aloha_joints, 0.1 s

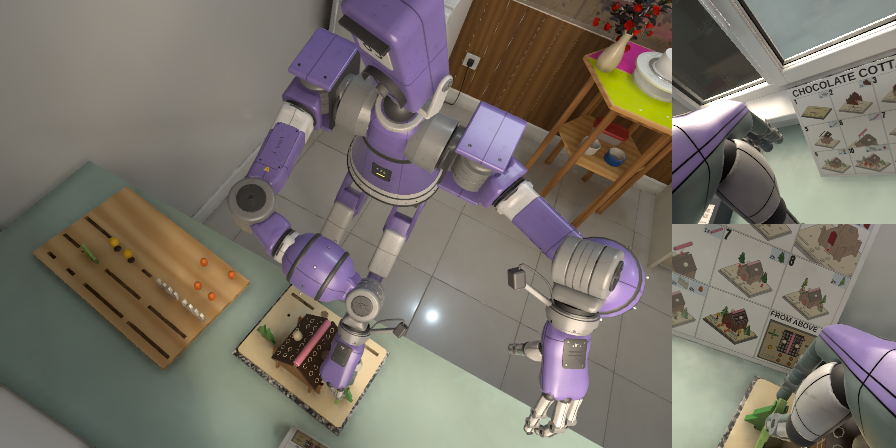R joints 99 0 -94 86 36 -77 104, 511 169 89, 1 23 -97, 99 -11 -2, 7, tips 16 31 124, 16 61 125, 6 45 62, -11 43 56. L joints 100 69 -32 110 62 -114 50, 463 399 396, 0 0 -100, -86 -50 0, 96, tips 15 12 123, 21 -106 124, 4 -106 125, -13 -107 122. Torso joints 437. Base. Camera 802 145 1057, -55 -16 -82, -47 87 14
[1.742, 1.201, -0.554, 1.912, 1.084, -1.991, 0.873, 1.00, 0.015, 0.012, 0.123, 0.021, -0.106, 0.124, 0.004, -0.106, 0.125, -0.013, -0.107, 0.122, 1.731, -0.002, -1.648, 1.496, 0.633, -1.351, 1.820, 0.07, 0.016, 0.031, 0.124, 0.016, 0.061, 0.125, 0.006, 0.045, 0.062, -0.011, 0.043, 0.056, 0.437, 0.000, 0.000, 0.000]

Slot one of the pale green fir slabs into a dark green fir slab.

[1.742, 1.201, -0.553, 1.912, 1.084, -1.991, 0.873, 1.00, 0.015, 0.012, 0.123, 0.021, -0.106, 0.124, 0.004, -0.106, 0.125, -0.013, -0.107, 0.122, 1.740, 0.000, -1.637, 1.506, 0.642, -1.363, 1.815, 0.08, 0.016, 0.030, 0.124, 0.016, 0.062, 0.125, 0.006, 0.045, 0.064, -0.011, 0.042, 0.058, 0.437, 0.000, 0.000, 0.000]
